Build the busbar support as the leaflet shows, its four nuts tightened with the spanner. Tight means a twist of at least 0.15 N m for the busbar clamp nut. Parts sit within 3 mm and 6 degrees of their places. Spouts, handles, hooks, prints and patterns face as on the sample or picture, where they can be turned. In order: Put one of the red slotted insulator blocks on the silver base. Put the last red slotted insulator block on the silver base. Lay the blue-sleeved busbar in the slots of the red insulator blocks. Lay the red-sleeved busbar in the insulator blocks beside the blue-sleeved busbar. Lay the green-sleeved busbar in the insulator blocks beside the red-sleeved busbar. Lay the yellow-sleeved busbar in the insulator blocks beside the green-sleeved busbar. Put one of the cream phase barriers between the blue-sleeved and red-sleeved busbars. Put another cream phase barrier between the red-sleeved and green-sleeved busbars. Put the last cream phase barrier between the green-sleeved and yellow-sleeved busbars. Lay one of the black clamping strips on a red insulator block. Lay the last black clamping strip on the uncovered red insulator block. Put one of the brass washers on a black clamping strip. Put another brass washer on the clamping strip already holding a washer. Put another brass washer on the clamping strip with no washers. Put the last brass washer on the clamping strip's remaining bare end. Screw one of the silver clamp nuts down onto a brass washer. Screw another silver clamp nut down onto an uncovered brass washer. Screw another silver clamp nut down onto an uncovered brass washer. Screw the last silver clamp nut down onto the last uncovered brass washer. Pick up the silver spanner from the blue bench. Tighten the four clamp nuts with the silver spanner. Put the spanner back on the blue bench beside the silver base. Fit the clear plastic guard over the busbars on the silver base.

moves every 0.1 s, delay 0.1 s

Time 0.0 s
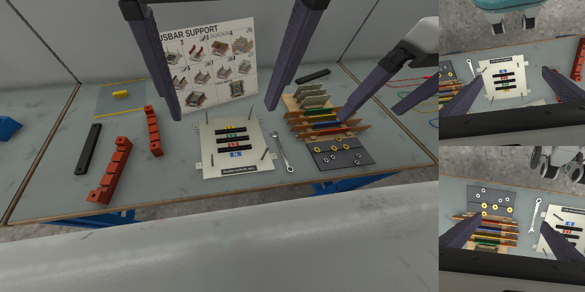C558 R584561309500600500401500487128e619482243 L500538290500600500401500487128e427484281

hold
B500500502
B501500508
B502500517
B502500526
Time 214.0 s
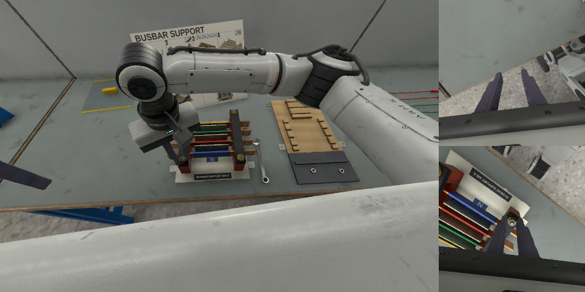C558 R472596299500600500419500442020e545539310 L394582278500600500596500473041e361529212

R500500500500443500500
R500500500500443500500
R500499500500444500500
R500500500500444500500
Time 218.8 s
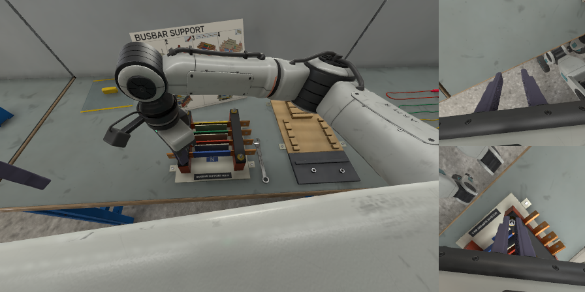C558 R472596299500600500432500574012e545542309 L394581278500600500596500473041e361529212

hold
R500500499500499500510
R500500499500499500508
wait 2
R500500500500496500500
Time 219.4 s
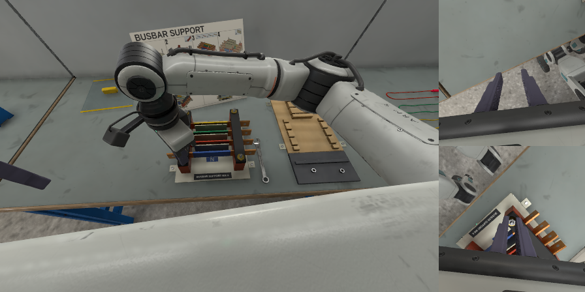C558 R472596299500600500433500574022e545542309 L394581278500600500596500473041e361529212

R500500501500476500500
R500500501500454500500
R500499500500445500500
R500499500500444500500
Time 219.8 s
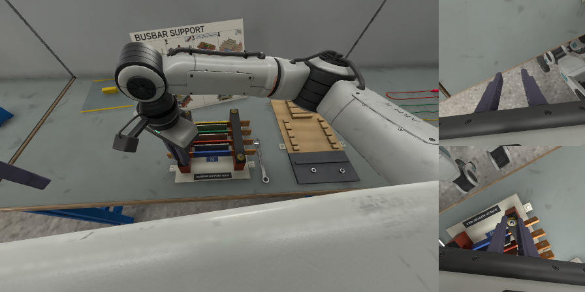C558 R472596299500600500411500545020e545541309 L394581278500600500596500473041e361529212

R500500500500443500500e501493501
R500501500500443500500
R501500500500443499500
R500500500500443499500
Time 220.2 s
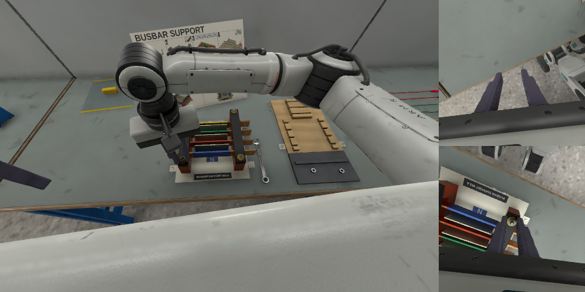C558 R472596299500600500408500461020e545539310 L394582278500600500596500473041e361529212

R500500500500443500500
R500500500500443500500e502494501
R500500500500443500500
R500500500500443500500
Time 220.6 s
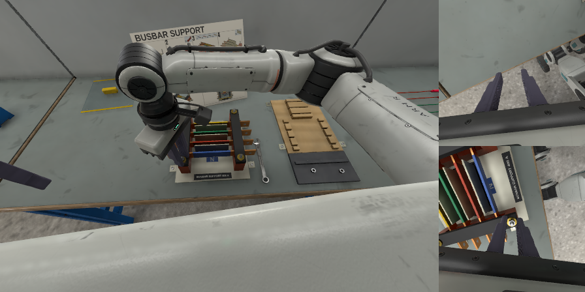C558 R472596299500600500461500408020e546537310 L394582278500600500596500473041e361529212

R500500500500444500500
R500500500500444500500
R500500500500443500500
R500500500500443500500e501493501
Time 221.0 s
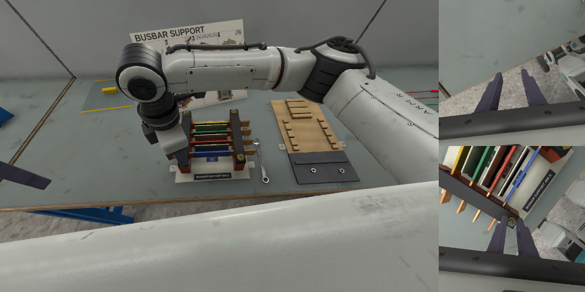C558 R472596299500600500554500416020e546536310 L394582278500600500596500473041e361529212

R500500500500443500500
R500499500500443500500
R500499500500443500500
R500500500500443500500
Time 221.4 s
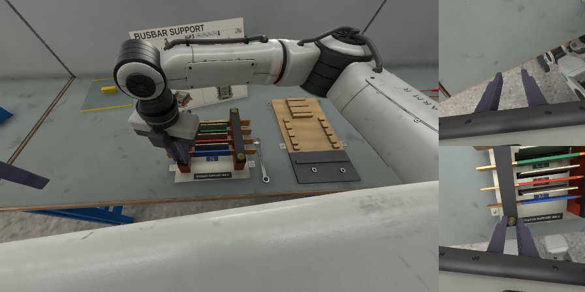C558 R472595299500600500599500488020e546533310 L394580278500600500596500473041e361529212

R500501500500443500500
R500501500500443500500e500496500
R500500500500443500500
R500500500500447500497
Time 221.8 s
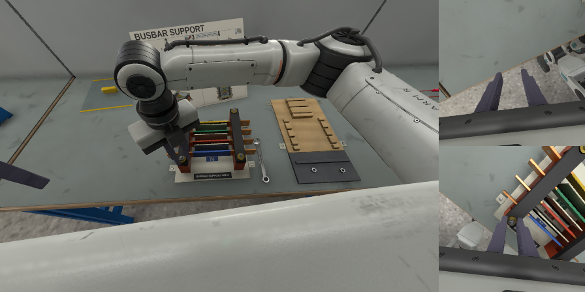C558 R472596299500600500573500569020e546533310 L394581278500600500596500473041e361529212

R500500500500468500496
R500500500500489500500
hold
R500500500500500500497
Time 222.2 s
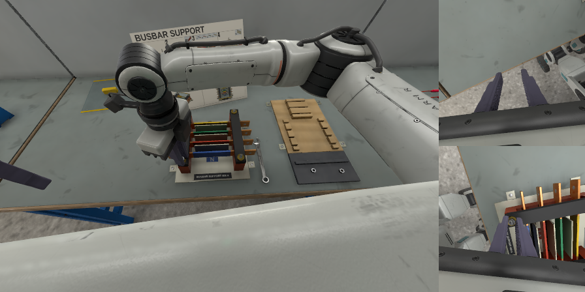C558 R472596299500600500530500595016e546533310 L394582278500600500596500473041e361529212

hold
R500500500500501500497
hold
R500500500500504500500
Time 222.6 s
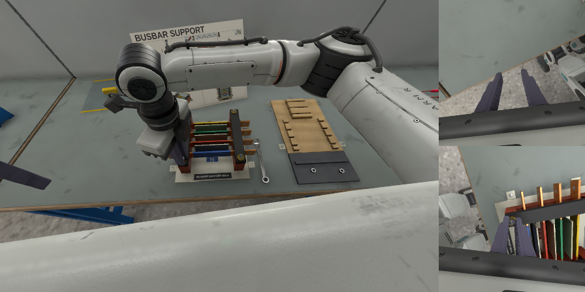C558 R472596299500600500530500595013e546533310 L394582278500600500596500473041e361529212

R500500500500524500496
R500500500500546500509
R500500501500555500500e500500500
R500500501500557500500
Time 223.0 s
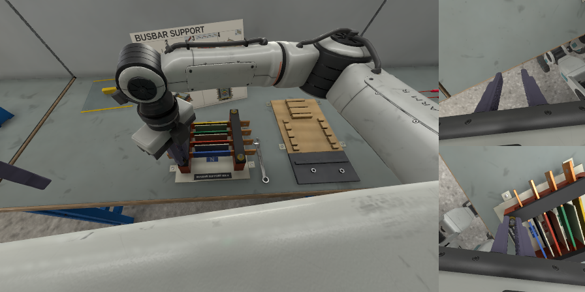C558 R472596299500600500562500578012e546534310 L394582278500600500596500473041e361529212

R500500501500558500500
R500500501500558500500
R501500501500557500500e500500500
R501500501501557500500
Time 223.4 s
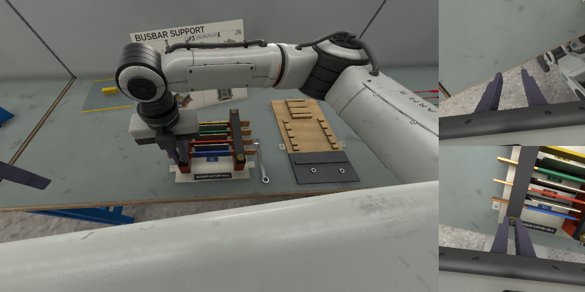C558 R471596299500600500600500502013e546535310 L394582278500600500596500473041e361529212

R501500501501558499500
R501500501500558499509
R501500500500558500509
R501500500500558500509e501502500
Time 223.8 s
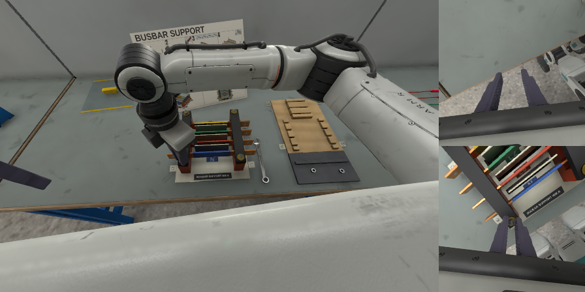C558 R472596299500600500566500425015e545536310 L394582278500600500596500473041e361529212

R500500500500558500500
R500500500500557500500
R500500500500557500497e501502500
R500500500500558500509
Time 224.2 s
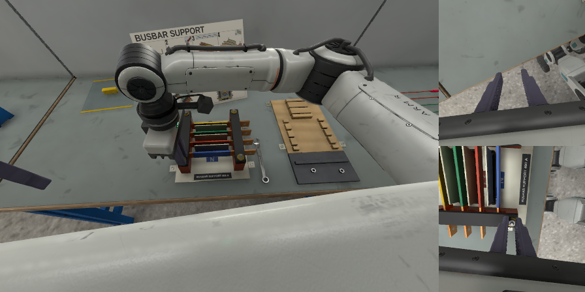C558 R472596299500600500483500401014e545537310 L394582278500600500596500473041e361529212

R500500500500558500509
R500500501500558500500
R500501501501557500497
R500501501501553500507e501501500
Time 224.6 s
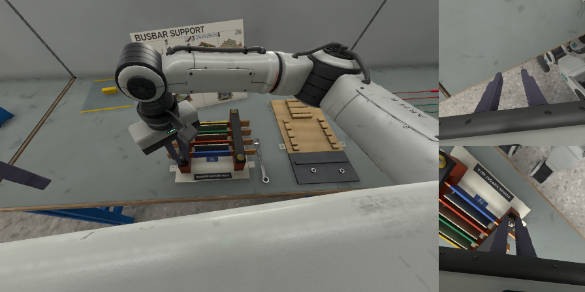C558 R472596299500600500413500450014e545539310 L394581278500600500596500473041e361529212

R501500501500533500500
R501500500500512500500
R501500500
hold
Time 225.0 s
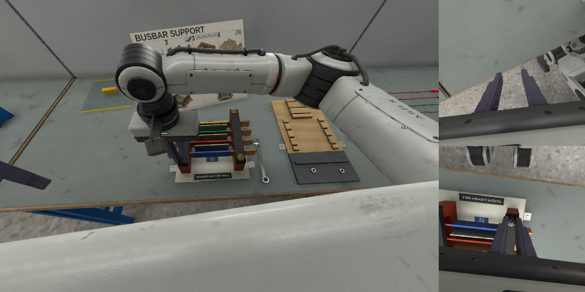C558 R471596299500600500400500499015e545539310 L394582278500600500596500473041e361529212

hold
hold
hold
hold
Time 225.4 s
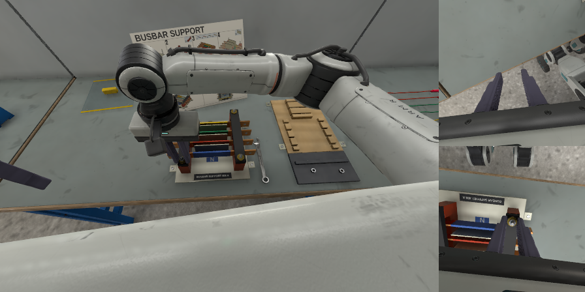C558 R472596299500600500400500500021e545539310 L394582278500600500596500473041e361529212

hold
R500492500
R501484500500498500500
R509479500500491500500e508485503
R519479500500481500500e520478505
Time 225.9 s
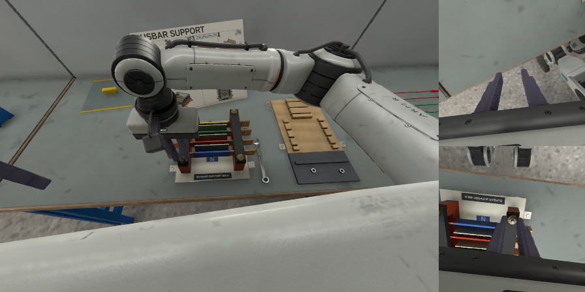C558 R472593299500600500400500498021e545537310 L394582278500600500596500473041e361529212

R533487499500468500500e532484504 Le500499500
R544497499499458500500
R548503499499454499500
R549504499500452499500
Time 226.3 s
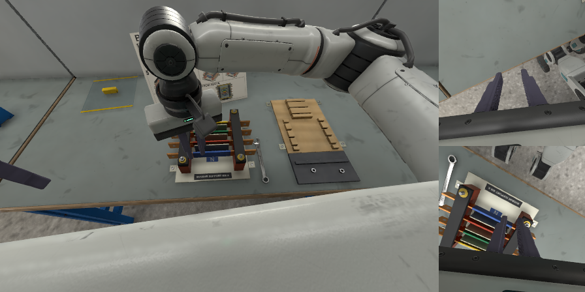C558 R483587299500600501407500462021e559532311 L394581278500600500596500473041e361529212

R548503499500452499500
R549504499500452499500
R549505499500452499500
R549506499499452499500
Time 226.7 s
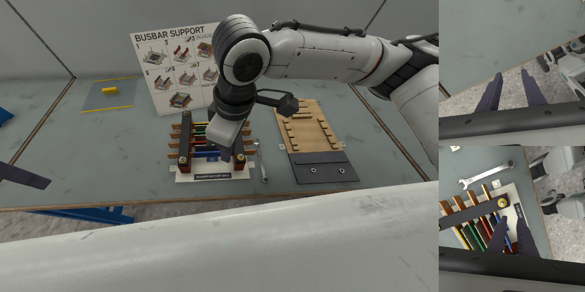C558 R507589298499600501465500406021e581534308 L394582278500600500596500473041e361529212

R548508500499452499500
R548510500500452499500
R548513499501452499500e547500466
R549516499500452499500e547499460
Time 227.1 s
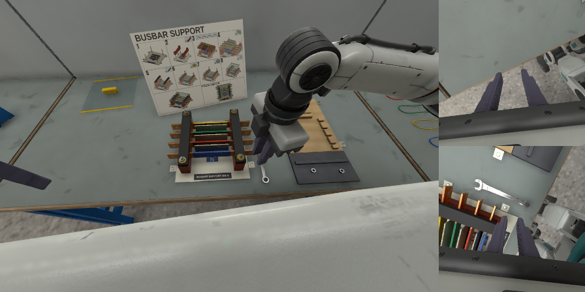C558 R529592298499600500536500407021e604537296 L394582278500600500596500473041e361529212

R548516500500453499500e544498456
R547516499500454499500e538497454
R546516499500454500500e532498451
R546517499500454500500
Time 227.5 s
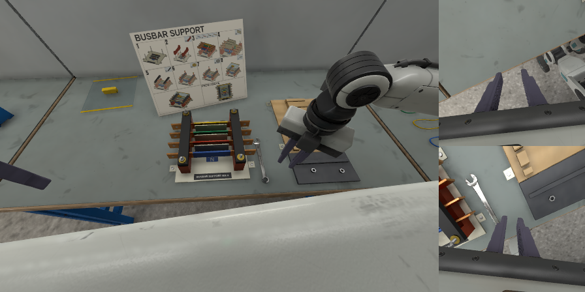C558 R550599297500600500589500454021e623535277 L394581278500600500596500473041e361529212

R546517500500455499500
R543516500500457499500
R532514499500467500500
R520512499501480500500
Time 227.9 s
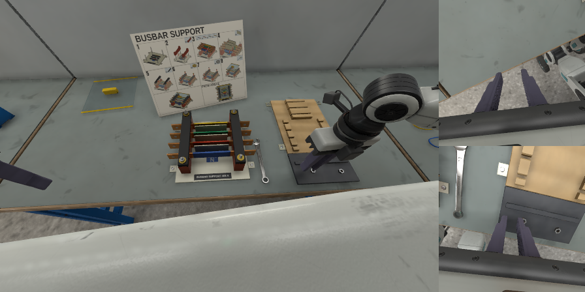C558 R570607296500600500598500519021e633533256 L394582278500600500596500473041e361529212

R509507500501491499500
R503502500500497499500
hold
hold
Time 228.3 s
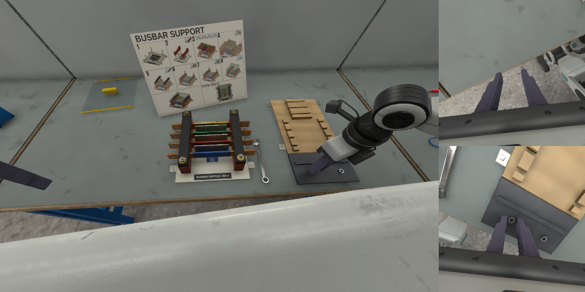C558 R576611296500600500593500538021e634531250 L394582278500600500596500473041e361529212

R499501501
R499503501
R499505500
R499506500
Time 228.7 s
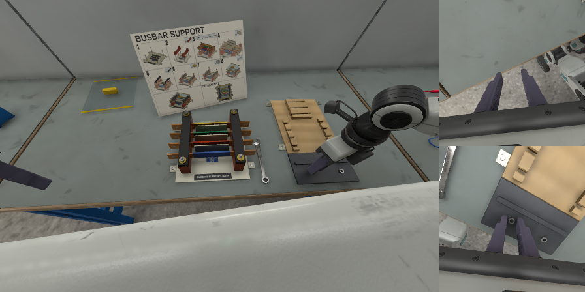C558 R576612296500600500593500538021e634531251 L394582278500600500596500473041e361529212

R499505501
R500505501
hold
R500501499
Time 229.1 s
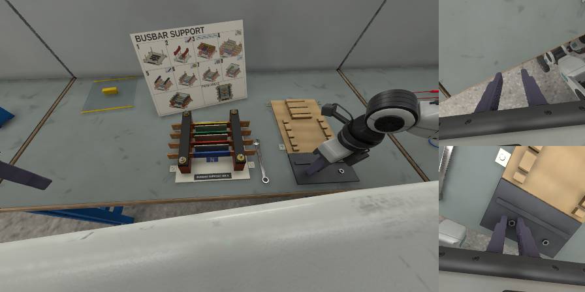C558 R575614297500600500593500538021e634532252 L394582278500600500596500473041e361529212

R500500499500500500479
hold
hold
hold
hold
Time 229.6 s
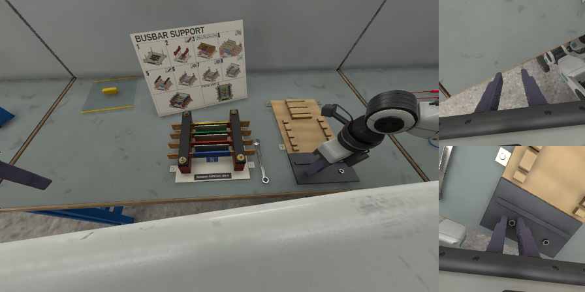C558 R575614296500600500593500538021e634532252 L394582278500600500596500473041e361529212

hold
hold
hold
R500493500
R498486502
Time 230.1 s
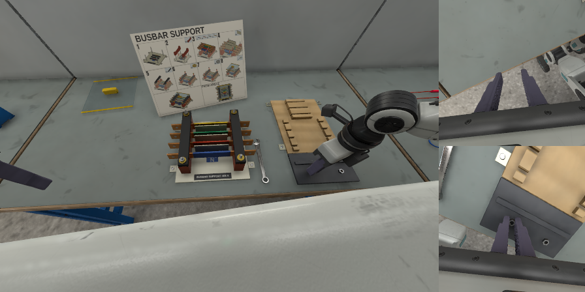C558 R575614296500600500593500538012e634532252 L394582278500600500596500473041e361529212

R489482510500499500500
R477481518500498500500
R466483527500497500500
R460486533500497500500e475512554
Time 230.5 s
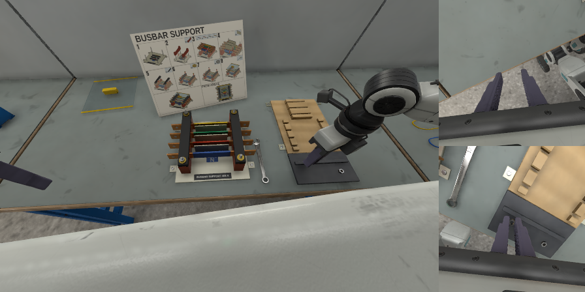C558 R568606302500600500592500540012e632534258 L394582278500600500596500473041e361529212

R457487534500497500500e468508555
R457487534500496500500e467504549
R457487534500496501500e463504544
R458487534501497501500e461503539
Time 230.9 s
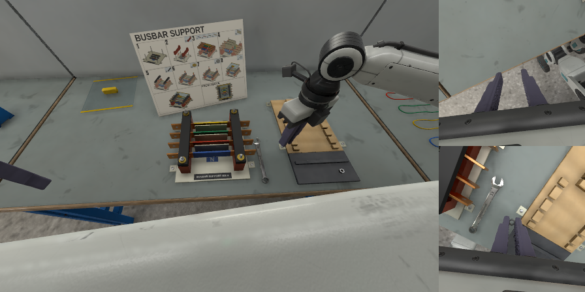C558 R550599317500600499589500545012e619537282 L394582278499600500596500473041e361529212

R458487534501497500500e459497536
R457487534501497500500
R457487534501496500500
R458488534501496501500
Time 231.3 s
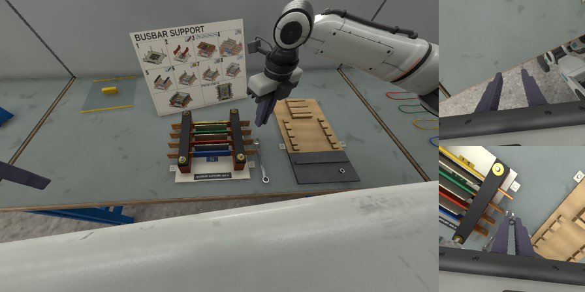C558 R531593333501600499587500549012e600536299 L394581278499600500596500473041e361529212

R460490532501497501500
R465494528501497500500
R476502519
R488508511
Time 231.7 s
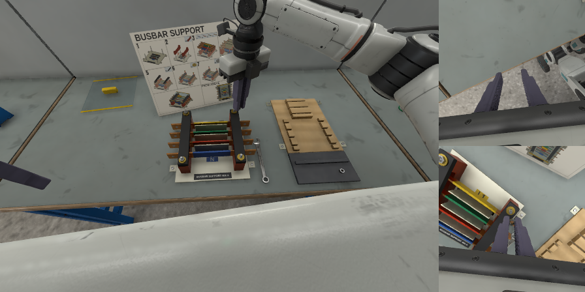C558 R514589346501600499585500553012e580534308 L394581278499600500596500473041e361529212

hold
R500502501501500501500
hold
hold
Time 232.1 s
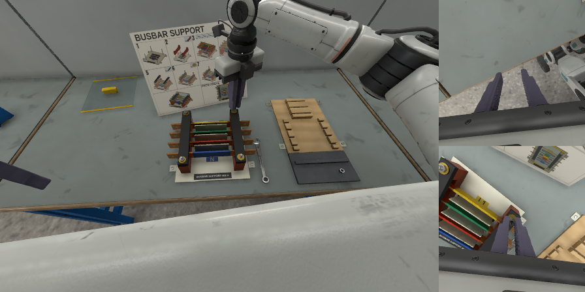C558 R512591348500600500585500553012e576534309 L394581278500600500596500473041e361529212

R500501500
R500503500
R500505500
R500506500
R500505500
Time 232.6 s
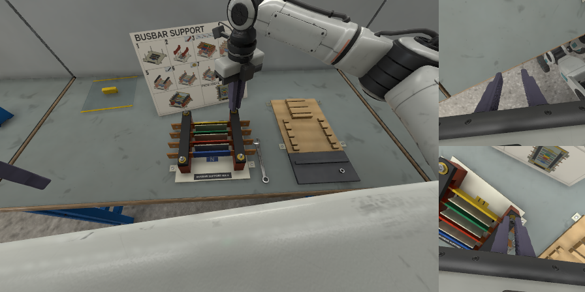C558 R512593348500600500585500553012e576535309 L394581278500600500596500473041e361529212

R500505500
R500505500
R500504500
hold
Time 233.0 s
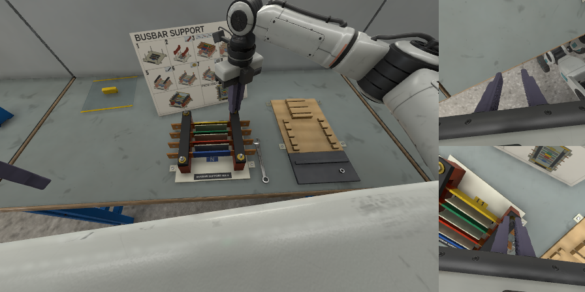C558 R512595348500600500585500553012e576536309 L394581278500600500596500473041e361529212

hold
R500500500
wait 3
R500501500500524500500
R500502500500548500500
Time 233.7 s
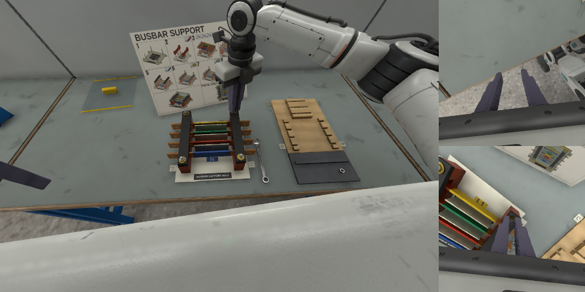C558 R513595348500600500587500549012e576536309 L394581278500600500596500473041e361529212

R499502500500556500500
R499502500500557500500
R499503500500557500500e499502500
R499503500500557500500
